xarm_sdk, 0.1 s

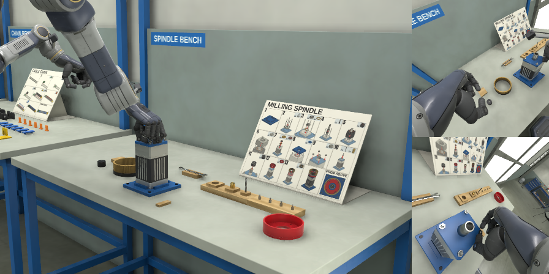R 478 -31 1010, 0 0 -100, 41 -91 0, 6, tips 18 32 106, 18 62 108, 6 43 68, -10 41 59, -22 40 54. L 462 352 1152, -8 -33 -94, -97 25 -1, 8, tips 18 -30 106, 18 -64 108, 6 -43 74, -10 -40 66, -21 -39 59. Base. Camera -478 -1222 1382, 70 68 -22, 70 -71 1
right.set_servo_cartesian([478.3, -31.1, 1009.7, -179.9, 0.1, 24.3])
right.set_gripper_position(51)
right.move_thumb(18.2, 32.1, 106.0)
right.move_index(18.1, 62.3, 108.0)
right.move_middle(6.3, 43.4, 67.9)
right.move_ring(-9.7, 41.0, 59.3)
right.move_little(-21.6, 39.6, 54.0)
left.set_servo_cartesian([461.9, 352.4, 1152.0, -179.6, -19.8, -104.8])
left.set_gripper_position(75)
left.move_thumb(17.6, -30.3, 106.4)
left.move_index(17.8, -64.1, 108.2)
left.move_middle(6.0, -43.5, 74.0)
left.move_ring(-9.9, -39.9, 66.0)
left.move_little(-21.1, -39.1, 59.3)
base.move(0.0, 0.0, 0.0)

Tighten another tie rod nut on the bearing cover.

right.set_servo_cartesian([478.2, -32.9, 1009.2, -179.9, 0.2, 50.3])
right.set_gripper_position(19)
right.move_thumb(17.2, 36.1, 107.0)
right.move_index(18.1, 57.3, 108.0)
right.move_middle(6.3, 43.4, 73.9)
right.move_ring(-9.7, 40.0, 66.3)
right.move_little(-20.6, 38.6, 60.0)
left.set_servo_cartesian([462.5, 352.0, 1152.2, -179.6, -19.7, -104.8])
left.set_gripper_position(76)
left.move_thumb(17.7, -30.6, 106.8)
left.move_index(17.3, -64.2, 108.1)
left.move_middle(5.8, -43.9, 74.0)
left.move_ring(-10.2, -40.3, 65.4)
left.move_little(-21.2, -38.8, 59.4)
base.move(0.0, -0.2, 0.0)
